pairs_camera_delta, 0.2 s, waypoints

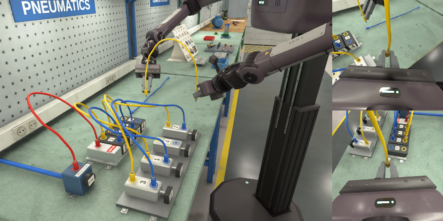R -87 -91 1045, -5 91 -41, -100 -4 4, 12. L 125 -63 936, -47 22 85, 83 -21 52, 12. Base. Camera 510, 0 -90 -43

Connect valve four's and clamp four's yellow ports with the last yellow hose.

R: position x=-1 y=+0 z=-1 rotation rx=-0.5 ry=+1.6 rz=+0.1 grip=-12 | L: position x=+0 y=+2 z=-7 rotation rx=+0.0 ry=-1.3 rz=-0.7 grip=-12 | base forward=+0 left=+0 turn_left=+0.0
